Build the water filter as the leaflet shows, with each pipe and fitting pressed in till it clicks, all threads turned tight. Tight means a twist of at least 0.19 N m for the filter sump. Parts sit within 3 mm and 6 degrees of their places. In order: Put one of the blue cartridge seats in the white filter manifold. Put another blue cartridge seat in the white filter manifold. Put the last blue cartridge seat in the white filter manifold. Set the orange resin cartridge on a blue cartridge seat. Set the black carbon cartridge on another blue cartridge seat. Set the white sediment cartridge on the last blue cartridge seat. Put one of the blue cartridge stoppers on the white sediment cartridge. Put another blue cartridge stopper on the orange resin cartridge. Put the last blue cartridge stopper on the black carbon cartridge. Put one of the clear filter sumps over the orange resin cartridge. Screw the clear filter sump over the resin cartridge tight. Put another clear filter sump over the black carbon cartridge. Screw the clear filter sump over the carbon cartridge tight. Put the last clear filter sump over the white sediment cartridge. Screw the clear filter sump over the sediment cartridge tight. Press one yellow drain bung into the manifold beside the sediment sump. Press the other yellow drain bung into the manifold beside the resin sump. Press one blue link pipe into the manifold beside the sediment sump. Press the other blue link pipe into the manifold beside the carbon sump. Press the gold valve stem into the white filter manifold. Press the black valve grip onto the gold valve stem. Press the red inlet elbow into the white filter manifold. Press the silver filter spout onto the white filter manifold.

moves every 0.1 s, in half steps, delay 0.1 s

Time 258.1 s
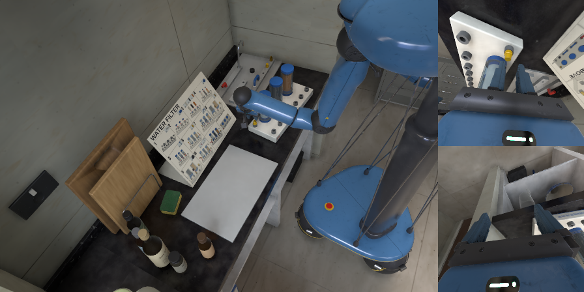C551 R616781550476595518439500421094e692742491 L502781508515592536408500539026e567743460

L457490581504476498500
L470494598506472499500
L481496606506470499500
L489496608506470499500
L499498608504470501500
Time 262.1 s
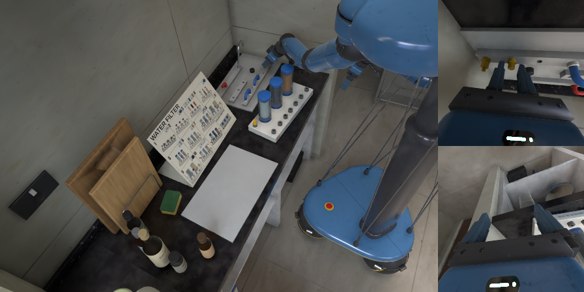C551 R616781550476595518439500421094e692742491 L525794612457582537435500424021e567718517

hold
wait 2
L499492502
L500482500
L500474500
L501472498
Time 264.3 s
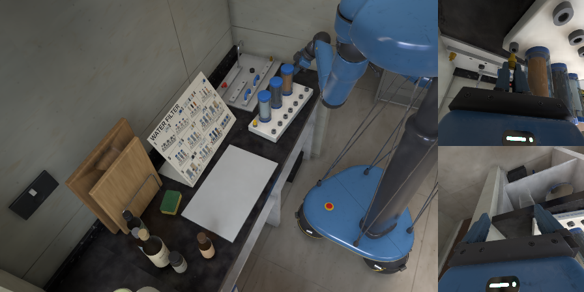C551 R616781550476595518439500421094e692742491 L551780570444582509485501401013e582739485

hold
hold
hold
hold
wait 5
L497504500499500502500
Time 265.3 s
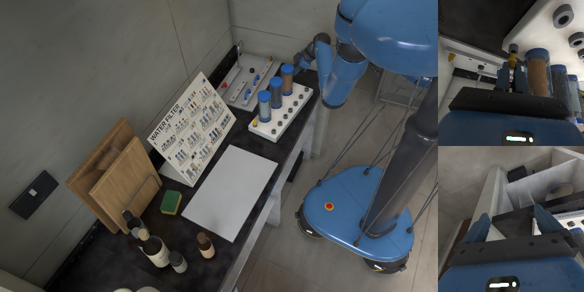C551 R616781550476595518439500421094e692742491 L551780570444582509485501401013e582739485

L494510501498500503500
L496516502
L500516500
L500510500502500501500
hold
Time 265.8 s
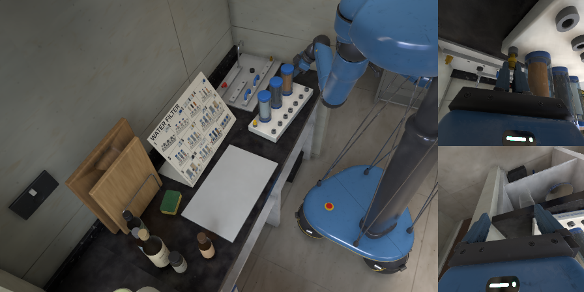C551 R616781550476595518439500421094e692742491 L551783571442581508485499401013e582738486

hold
hold
L500510500
L500520500
L500524500
L500526500
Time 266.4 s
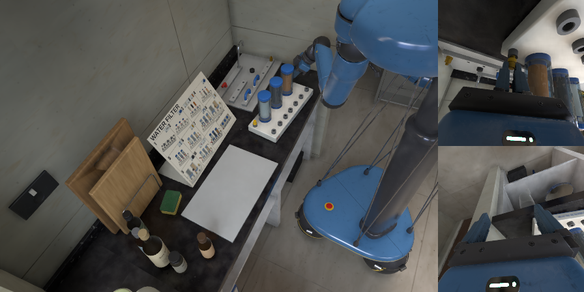C551 R616781549476595518439500421094e692742491 L551785571442581508485500401013e582739486

L500530500
L500530500
hold
hold
L498516499
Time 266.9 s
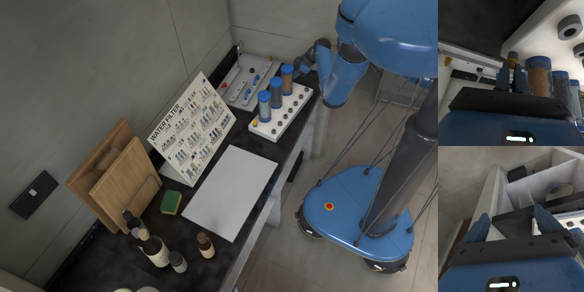C551 R616781549476595519439500421094e692742491 L551786570441580509486500401013e582738486

L498506499
L500502500
L500498500
hold
hold
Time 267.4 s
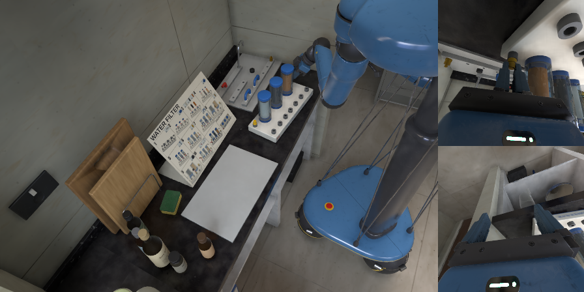C551 R616781550477595518439500421094e692742491 L551786571442581508485499401013e582739486

L500500500
L500502500500500500513
L500504500
hold
R500500500
hold
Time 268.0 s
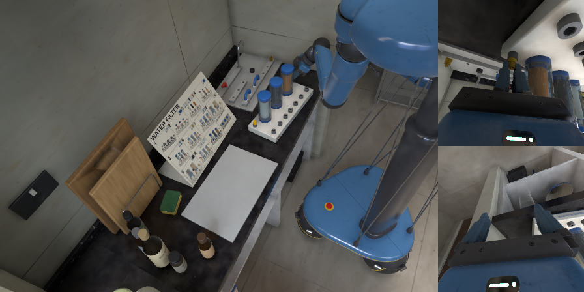C551 R616781549476595518439500421094e692742491 L551786571442581509485500401020e582739486

hold
hold
hold
L501492498
L500484500
L500480500
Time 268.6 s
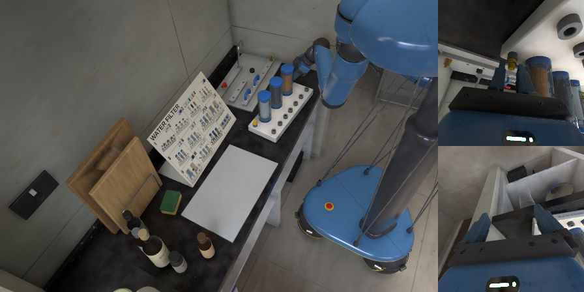C551 R616781550476595518439500421094e692742491 L551786570442581508485500401026e582739486

L500476503498500499500
L501476516498502496500
L494478531499502492500
L475480539497506485500
L454482540496508479540
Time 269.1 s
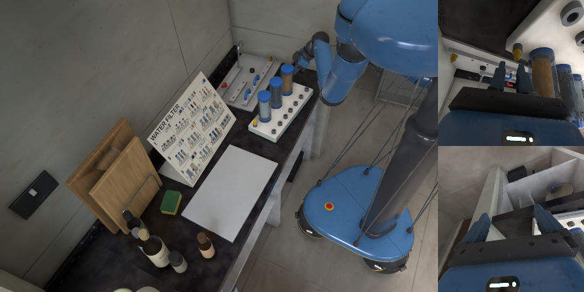C551 R616781549476595518439500421094e692742491 L551781573444583508484499401026e581737489

L436482527496510476540
L426482511496512476540
L421484491496514476540
L416486475494514478540
L414488461495514481534
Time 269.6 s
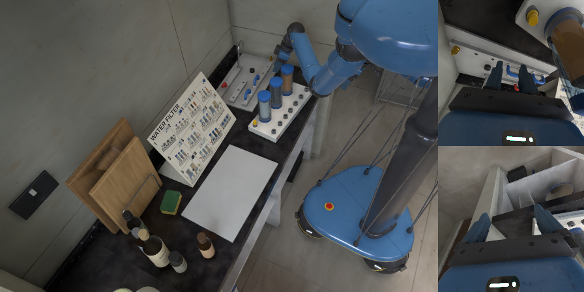C551 R616781550476595518439500421094e692742491 L533776579465593509474499404043e571733497

L414494451495514481500
L417504441493514482500
L419510437492514484500
L428516439494514485500
L438520447496512489500
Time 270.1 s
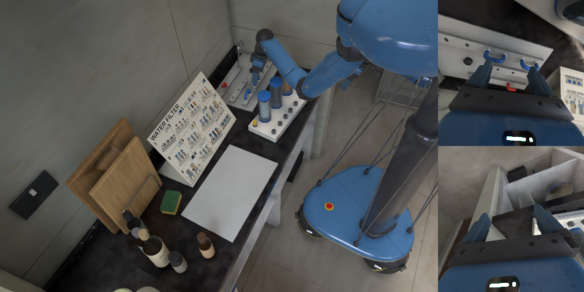C551 R616781550476595518439500421094e692742491 L509775565484599506460499408077e558732493

L452524458498508493500
L468524473498506496500
L484518485
L495508496
L500504500
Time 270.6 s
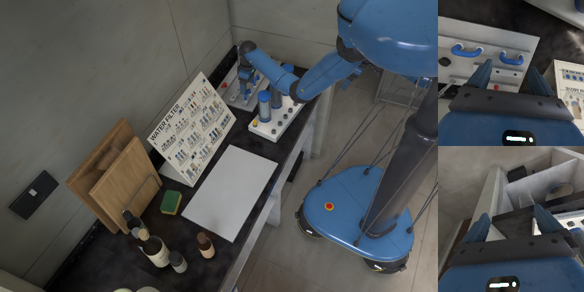C551 R616781550476595518439500421094e692742491 L498781555491599505453500412077e552732490

hold
hold
L500508500
L502518501
L502526501
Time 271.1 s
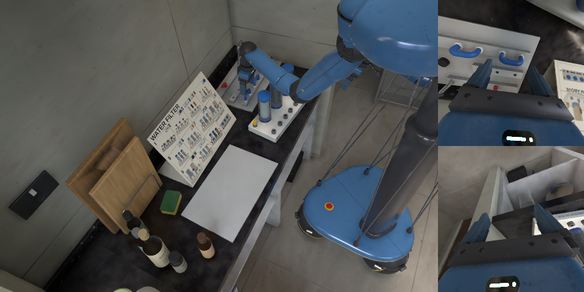C551 R616781550476595518439500421094e692742491 L498783556491599505454500411077e552732490

L500534500
L500538500
L500536500
L500530500500500500500
L501520498
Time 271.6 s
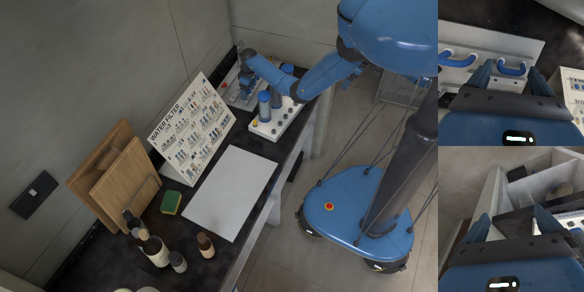C551 R616781550476595518439500421094e692742491 L498792556491599505454500411077e553732490

L501510498
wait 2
L500498500500500500460
L500498500500500500460
L499500502500500500460
L500500500
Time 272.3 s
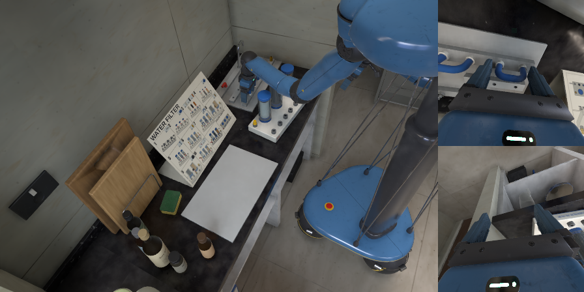C551 R616781550476595518439500421094e692742491 L498795556491599505454500411077e553732490

hold
L500498500500500500460
L500500500500500500490
L500500500500500500490
L500498500500500500490
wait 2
L500500500
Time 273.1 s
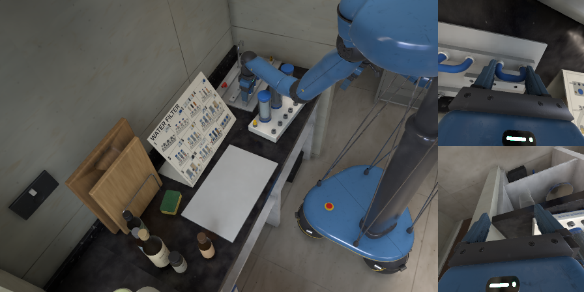C551 R616781550476595518439500421094e692742491 L498795556491600504454500411061e553732490

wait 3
L500490500
L500482500
L500476500
L500470500
L503462500
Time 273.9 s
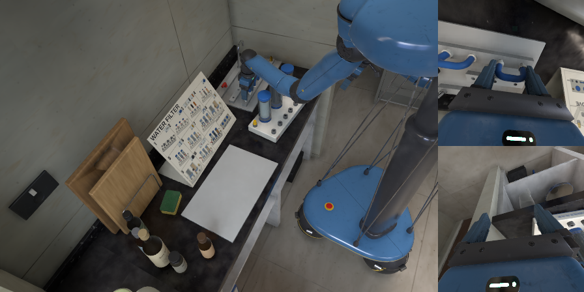C551 R616781550476595518439500421094e692742491 L498791556491600504454500411061e553732490

L506454499
L517444498502500501500
L529434495502502504500
L546428493502504507500
L559424493504504508500
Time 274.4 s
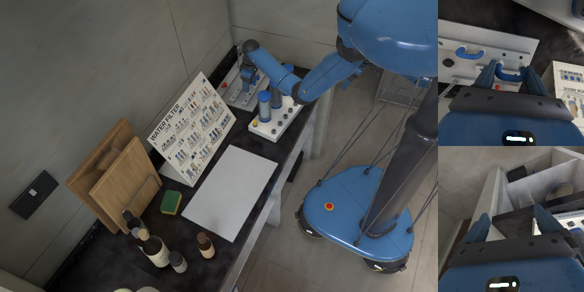C551 R616781550477595518439500421094e692742491 L501778555489599506453500412061e555733489

L565424492506504512500
L567424492506504515500
L567426489511506519500
L566430480514508521500
L564442463513508523500
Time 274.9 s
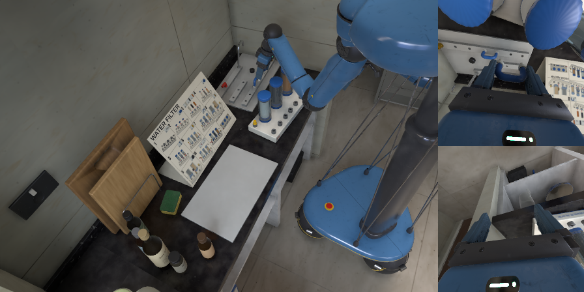C551 R616781550477595518439500421094e692742491 L519756553477596514449500414061e566738483

L559454447512508520500
L557468433509508515500
L554482423505508509500
L547506417500506503500
L538532415495502494500
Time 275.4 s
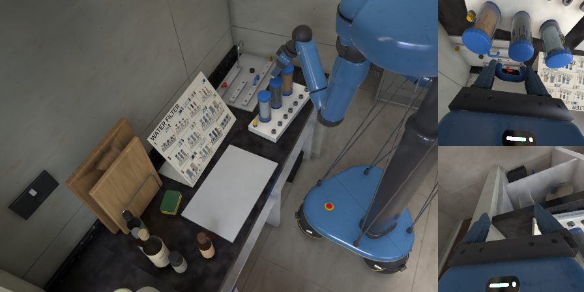C551 R616781550476595518439500421094e692742491 L535745537463589526443500418061e577744464

L523556422488502483500
L505574428484502478500
L493584437481500475500
L489586446481500475500
L486582456483500479500
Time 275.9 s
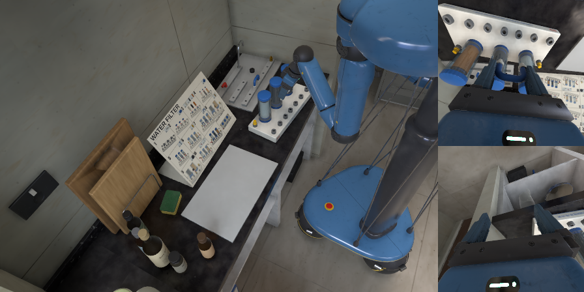C551 R616781549476595518439500421094e692742491 L539761516478596516441500419061e586744446

L489574466488500483500
L492562478491500488500
L496548489
L498528496498500499500
L501512498
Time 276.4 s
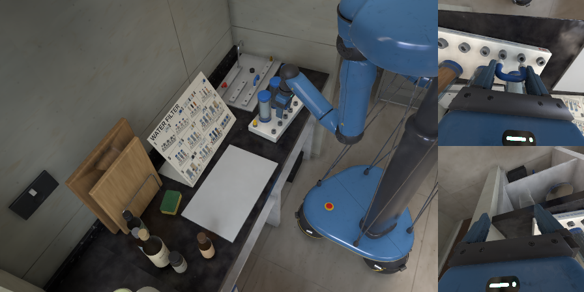C551 R616781550476595518439500421094e692742491 L536780509492599506441500419061e589743444

L500504500
hold
L500500500
hold
hold
L500504500
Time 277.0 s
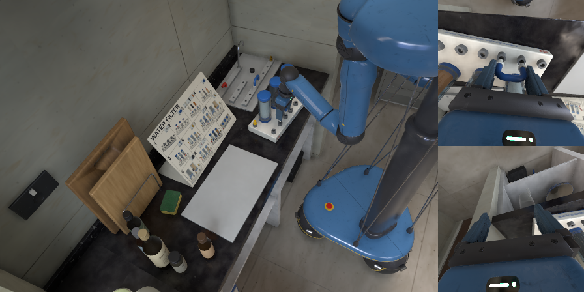C551 R616781550476595518439500421094e692742491 L536782508492599506441500419061e589743444

L498510499
L498516499
L500516500
L500510500
hold
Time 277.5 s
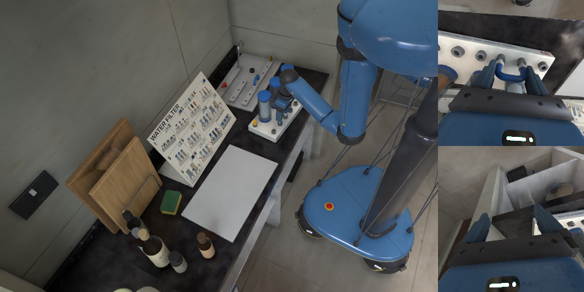C551 R616781550476595518439500421094e692742491 L536785508492600506441500419061e589743444

hold
L500500500
hold
L500508500
L500516500
L500518500
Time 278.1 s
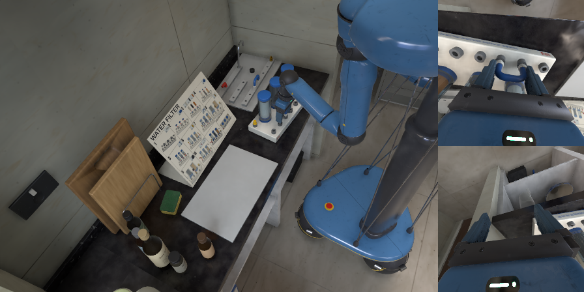C551 R616781550476595518439500421094e692742491 L536787508492599506441500419061e590743443

L500518500
L500522500
L500526500
hold
hold
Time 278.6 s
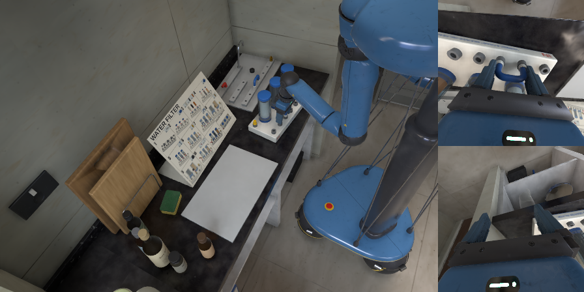C551 R617781549476595519439500421094e692742491 L536788508491599507441500419061e590743443

L500514500
L500506500
L500500500
L500496500
hold
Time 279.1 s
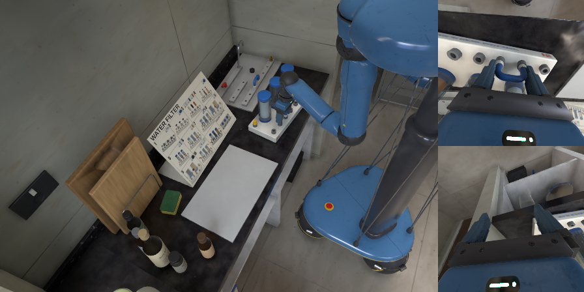C551 R616781550477595518439500421094e692742491 L536788508492600506441500419061e590743443

hold
L500498500
L500502500500502500514
hold
hold
hold
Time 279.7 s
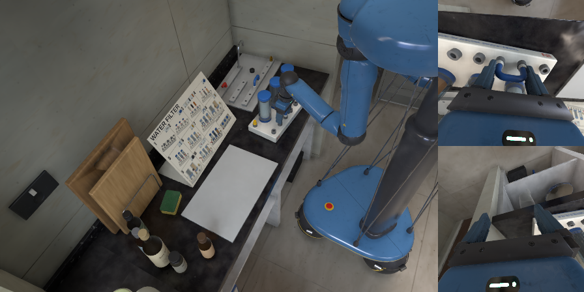C551 R616781550476595518439500421094e692742491 L536788508492600506441500419063e590743443

hold
hold
L500492500
L500482500
L500472500
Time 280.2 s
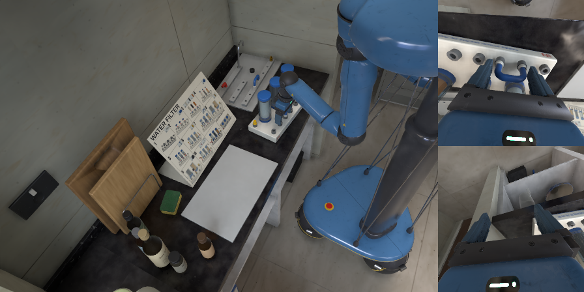C551 R616781550476595518439500421094e692742491 L536788508492600506440500420075e590743443

L500466500
L500462500
L502458501
L506454512502498504500
L510450526507498508500
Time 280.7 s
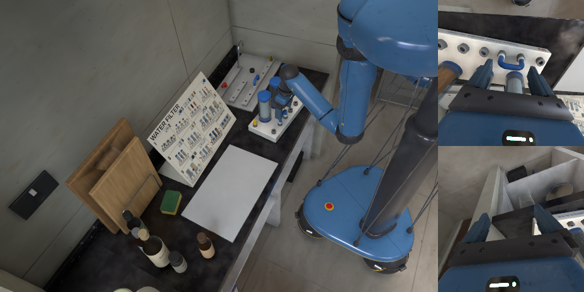C551 R616781550476595518439500421094e692742491 L536778508492599506440500420075e588743445

L514446541510498513500
L517440556514498518500
L515432565514498521500
L509428570516498522500
L494438579514498518500
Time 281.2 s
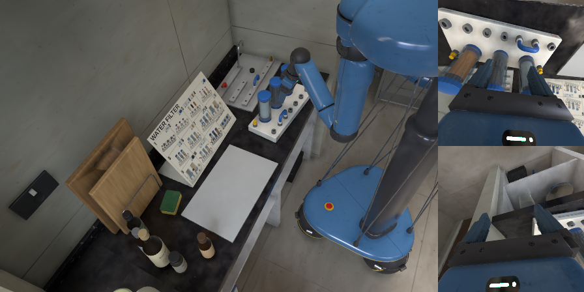C551 R616781549476595518439500421094e692742491 L540762521478596515442500419075e584744449

L482450585512498514500
L473462590508496509500
L469476592502496504500
L467492591498494499500
L464506589496494495500
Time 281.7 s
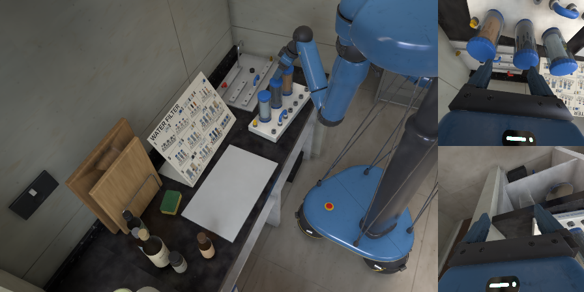C551 R616781550476595518439500421094e692742491 L535749544466591522445500417075e576743470

L459524582496494489500
L452538574494494485500
L450550565492494484500
L449558559491494483500
L451566553491496483500
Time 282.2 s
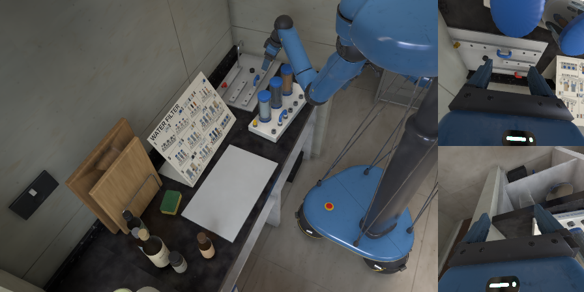C551 R616781550476595518439500421094e692742491 L525755565473595516450500414075e566735491

L453570547492498481500
L459570537492498484500
L468564528494498488500
L479556517497498490500
L489548507499498494500
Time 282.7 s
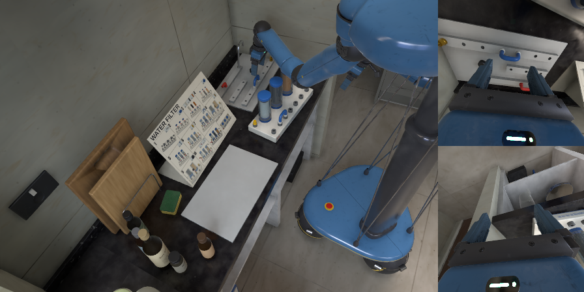C551 R616781550476595518439500421094e692742491 L513773578488599505452499412075e555724505

L497530500
L500512500
L500504500
hold
hold
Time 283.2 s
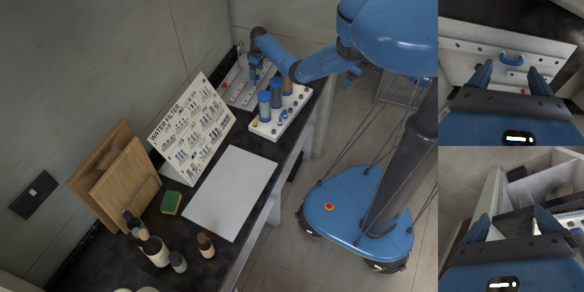C551 R616781550476595518439500421094e692742491 L511782580491600504453500412075e553722507

hold
L500508500
L500518500
L500528500
L499534502
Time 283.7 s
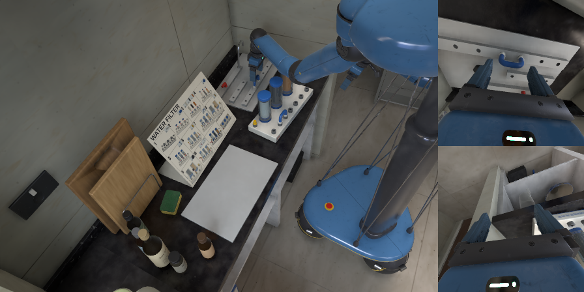C551 R616781550476595518439500421094e692742491 L511785580491600504453500412075e553722507

L498538499
L498536499
L500528500
L500520500
L501512498
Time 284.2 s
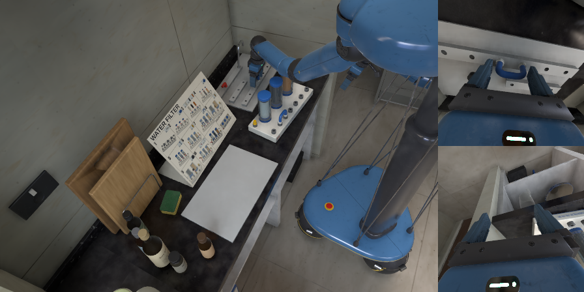C551 R616781550476595518439500421094e692742491 L510794580491600504453500412075e552721508

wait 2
L500498500500500500460
L500498500500500500460
L500500500500500500460
L500500500
hold
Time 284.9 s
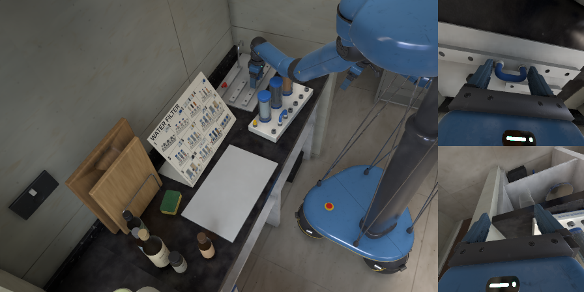C551 R616781550476595518439500421094e692742491 L511795580491600504453500412075e552721508

L500498500500500500460
L500500500500500500490
L500500500500500500490
L500498500500500500490
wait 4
L500492500
L500482500
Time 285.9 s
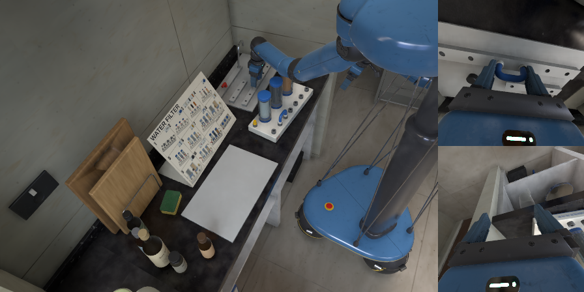C551 R616781550476595518439500421094e692742491 L510795580491600504453500412061e552721508

L500474500
L503472500
L516470502
L532470505
L552470508
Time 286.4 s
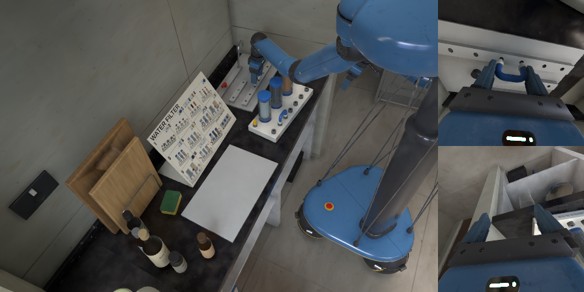C551 R616781550476595518439500421094e692742491 L511789580491600504453500411061e554722507

L570472511500502500500
L585470511
L597470509498502499500
L602472503500504497500
L602474496
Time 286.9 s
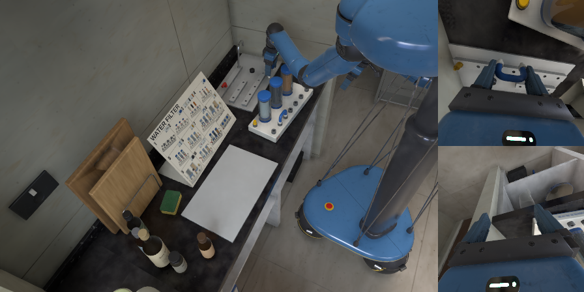C551 R616781550477595518439500421094e692742491 L529781582491599505453500412061e563727504

L602476483500504500500
L597480469
L588486452498504499500
L576490435498504499500
L555494416500506500500
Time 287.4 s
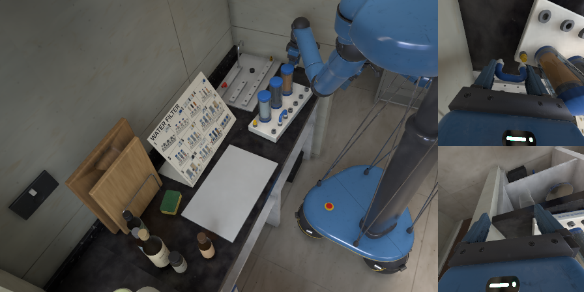C551 R616781550476595518439500421094e692742491 L559774576491599505449500414061e575734496

L530500402500506500500
L501504397500506500500
L481508397498506499500
L464514399498506499500
L454516406499504502500
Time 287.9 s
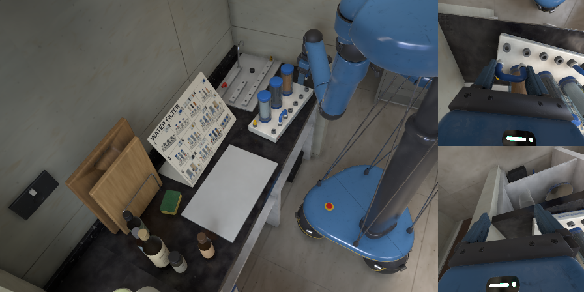C551 R616781550476595518439500421094e692742491 L565774550492599506444501417061e579742472

L449518420499504502500
L450520434499504502500
L460522451
L470524467500502500500
L483518482
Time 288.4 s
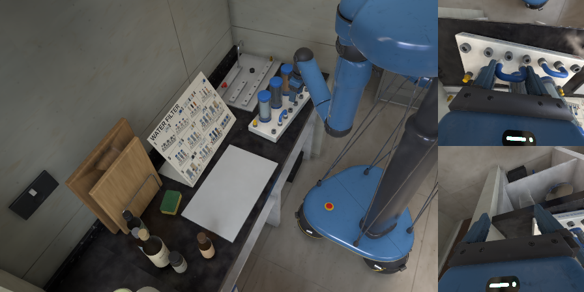C551 R616781549476595518439500421094e692742491 L552779530492599506441500419061e581744454

L495510494
L500504500499500502500
L502502501
hold
L500500500
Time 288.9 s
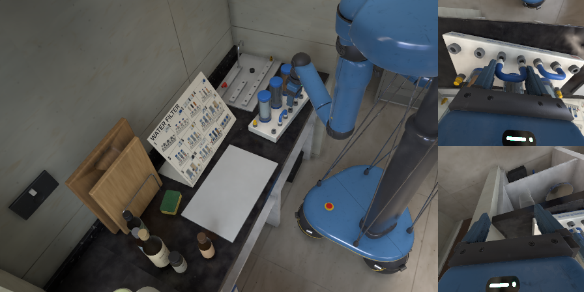C551 R616781550476595518439500421094e692742491 L550782528492599506441500420061e582744452

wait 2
L500504500
L500510500
L498516499
L498518499
hold
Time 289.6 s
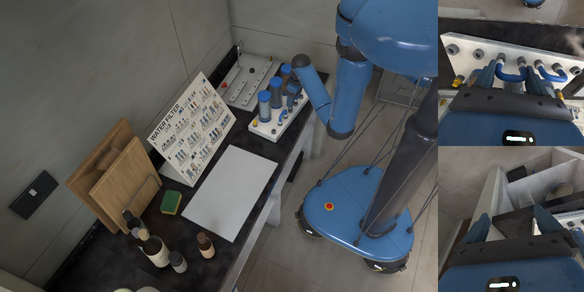C551 R616781550476595518439500421094e692742491 L550784528492599506441500420061e582744451

L500502500
hold
hold
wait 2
L500508500
L500516500
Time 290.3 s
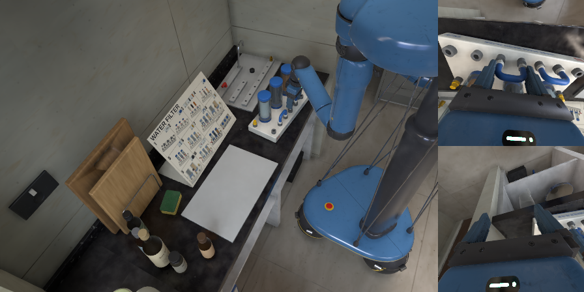C551 R616781550476595518439500421094e692742491 L550786528492599506441500420061e582744451

L500520500
L500518500
L500522500
L500526500
hold
